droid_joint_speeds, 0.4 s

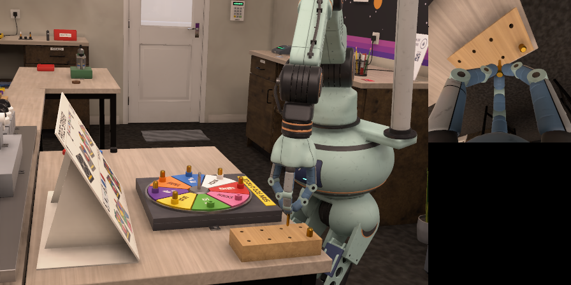R joints -37 44 79 -6 51 -58, 459 363 105, 0 0 -100, -15 99 0, 7, tips 0 -12 145, 10 6 145, -10 5 146. Torso joints 283. Base. Camera 1178 1100 500, -56 -79 -26, -82 57 5

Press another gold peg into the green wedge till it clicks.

[0.38, -0.26, 0.34, 0.04, -0.11, -0.40, 1.00, 0.000, 0.000, 0.000, 0.000, 0.000, 0.000, 0.000, 0.000, 0.000, 0.000, 0.000, 0.000, 0.000]
